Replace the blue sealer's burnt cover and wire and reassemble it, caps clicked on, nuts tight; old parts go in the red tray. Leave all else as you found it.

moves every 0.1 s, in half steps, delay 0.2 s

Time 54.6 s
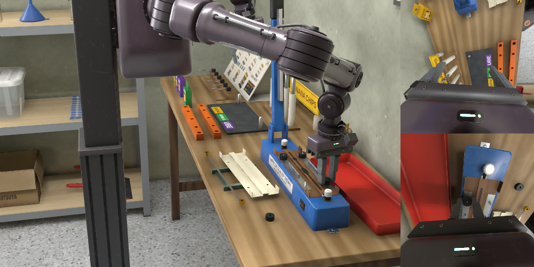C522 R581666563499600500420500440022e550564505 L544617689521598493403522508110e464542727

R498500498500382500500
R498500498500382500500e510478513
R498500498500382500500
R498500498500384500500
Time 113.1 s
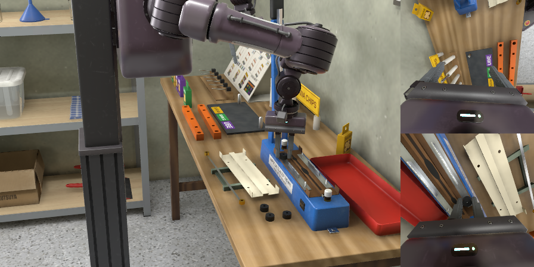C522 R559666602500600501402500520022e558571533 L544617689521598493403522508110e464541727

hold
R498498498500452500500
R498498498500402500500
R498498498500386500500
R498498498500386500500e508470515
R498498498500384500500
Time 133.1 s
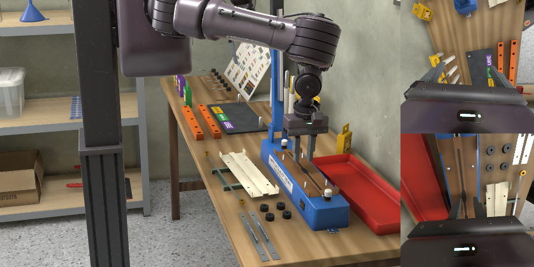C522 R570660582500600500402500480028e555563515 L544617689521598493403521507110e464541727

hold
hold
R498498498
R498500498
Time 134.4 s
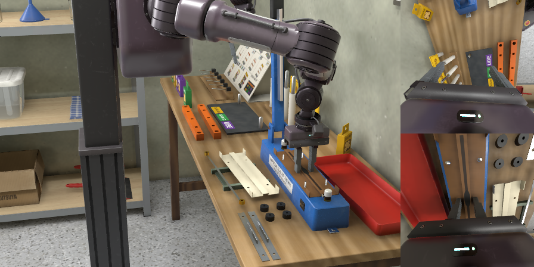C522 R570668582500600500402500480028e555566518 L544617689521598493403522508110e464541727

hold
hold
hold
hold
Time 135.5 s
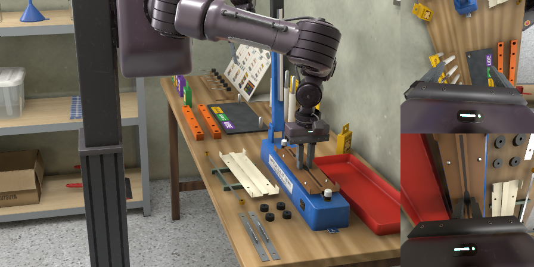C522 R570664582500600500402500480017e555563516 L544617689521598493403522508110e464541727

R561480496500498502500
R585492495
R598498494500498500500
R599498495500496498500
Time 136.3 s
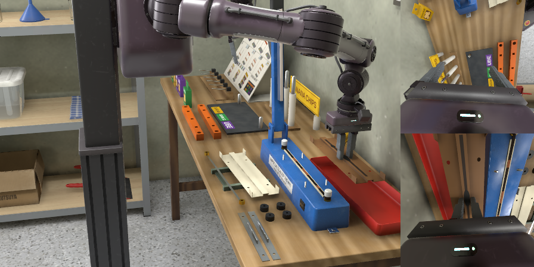C522 R602658581499600500403499477017e559560531 L544617689521598493403522508110e464541727

R525550495500498498500
R506552497
R499538496
R497520496
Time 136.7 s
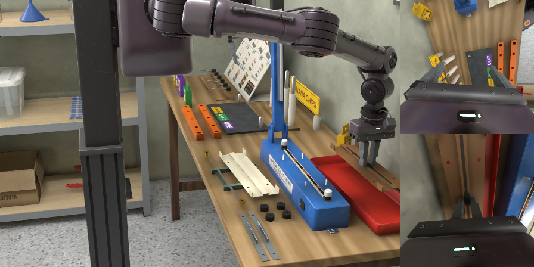C522 R613667581499600500403499475017e559566541 L544617689521598493403521508110e464541727

hold
hold
hold
hold
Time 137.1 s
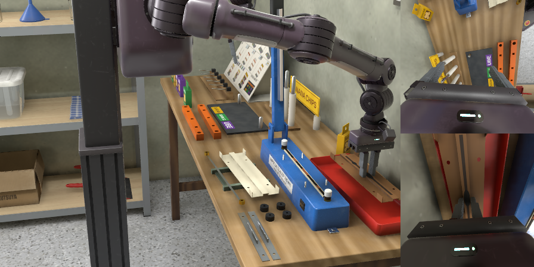C522 R613671581500600500403500476017e559568541 L544617689521598493403522508110e464541727

hold
R496496498
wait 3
R496516498500498500500
R494536497
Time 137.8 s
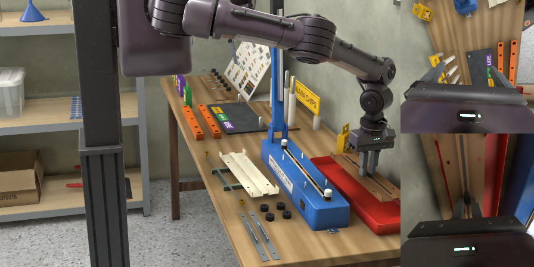C522 R613671581500600500403500476017e559567541 L544617689521598493403522508110e464541727

R496544498
R496542498502500500500
R496532498
R497520496
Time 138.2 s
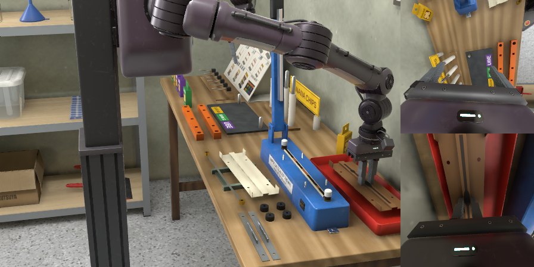C522 R613680581499600500403499475017e558573546 L544617689521598493403522508110e464541727

R496508498
hold
R496498498
hold
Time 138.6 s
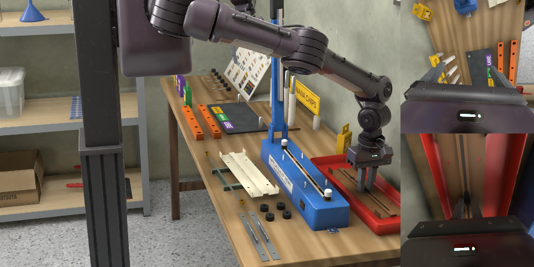C522 R613683581500600500403500475017e557575548 L544617689521598493403522508110e464541727

R497498496500500500510
hold
hold
R496498498
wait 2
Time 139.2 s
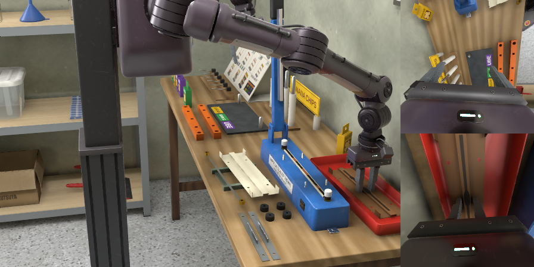C522 R613683580500600500403500475027e557575548 L544617689521598493403522508110e464541727

hold
R496478498
R496454498502500500500
R498428498504500501500
R494414499506502501500
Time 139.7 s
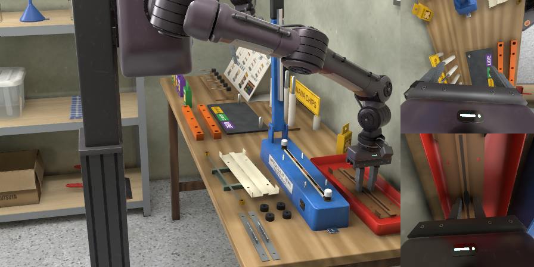C522 R613678581500600501403500475027e558572544 L544617689521598493403522508110e464541727

R483412508508502501500
R465424522508502503500e507458465
R444452541506502503500
R426480557506502501500
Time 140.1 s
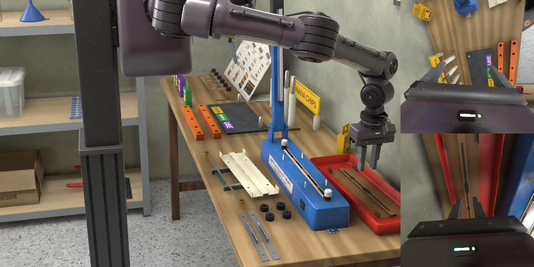C522 R611662582499600505403501476027e560562532 L544617689521598493403522508110e464542727

R417492564508502501500
R417496562508502503500
R417498562508502503500
R417500564508502503500
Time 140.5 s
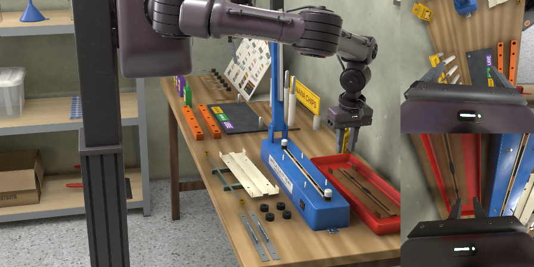C522 R592657597498599511403500478027e559562529 L544617689521598493403522508110e464542727

R417498564508502501500
R417498564508502501500
R421498562508502503500e501512526
R426500555508502503500
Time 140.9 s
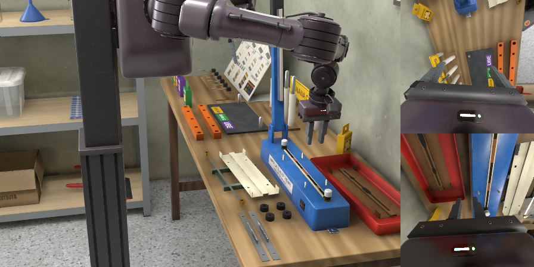C522 R577657610497599516402501479027e559566531 L544617689521598493403522508110e464542727

R447506539
R465512524
R485510508502500500500
R496502499
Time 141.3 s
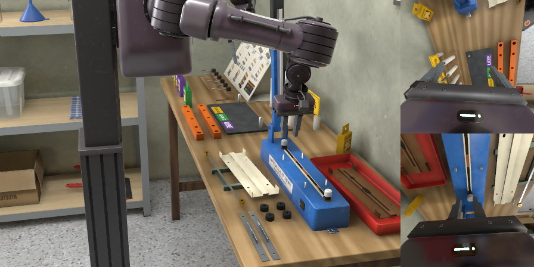C522 R563658621496598520402500480027e559569537 L544617689521598493403522508110e464541727

hold
R498498498
hold
hold
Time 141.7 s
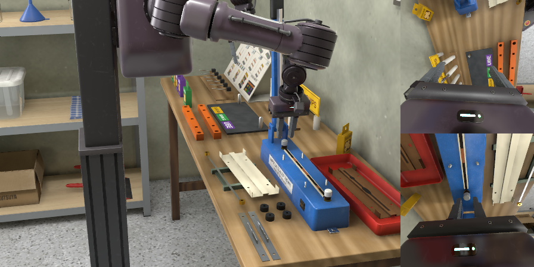C522 R562659621496598520402500480027e558570536 L544617689521598493403522508110e465541727

R498500500
hold
R500500498
hold
hold
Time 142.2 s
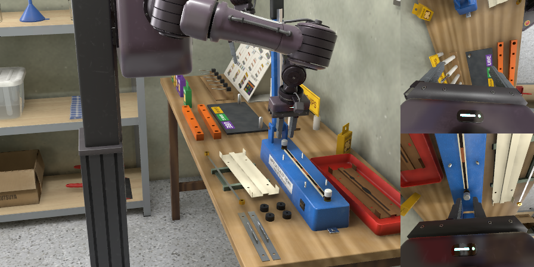C522 R562659622496598520402500480027e558570537 L544617689521598493403522508110e464541727

hold
R498508498
R498518498
R498522498
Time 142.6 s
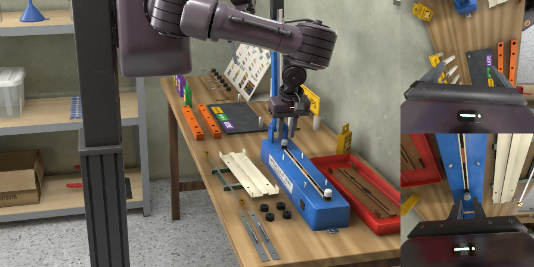C522 R562660622496598520402500480027e558570537 L544617689521598493403522508110e464541727

R498518498
R498510498
hold
hold
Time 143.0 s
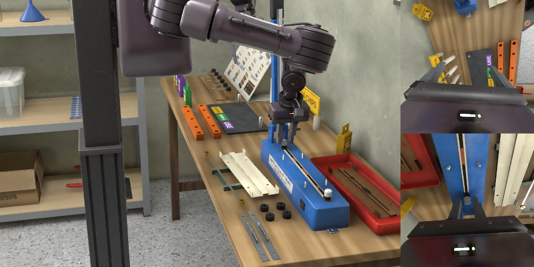C522 R562664622496598520402500480027e558572538 L544617689521598493403522508110e464541727

R498498498500500500473
hold
hold
hold
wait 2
